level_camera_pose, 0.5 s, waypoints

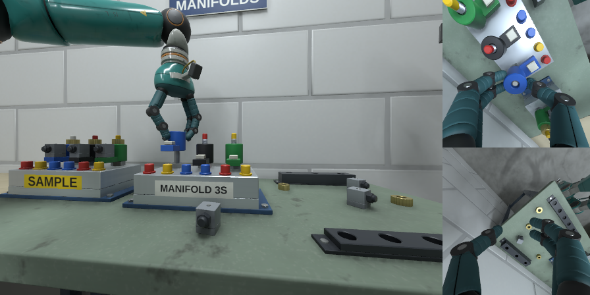R 432 -91 239, -1 100 1, -71 0 -70, 45, tips 0 -32 145, 12 30 146, -12 30 146. L -101 -30 331, 2 100 0, -70 1 -71, 29, tips 0 23 145, 12 -23 147, -12 -23 146. Base. Head 6 0. Camera 104, 0 0 100, 100 0 0
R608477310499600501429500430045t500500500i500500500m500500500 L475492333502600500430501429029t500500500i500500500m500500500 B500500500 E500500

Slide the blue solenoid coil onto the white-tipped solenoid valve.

Rm500501500 L475499333502600500430501429017t500496499i500504499m500503499
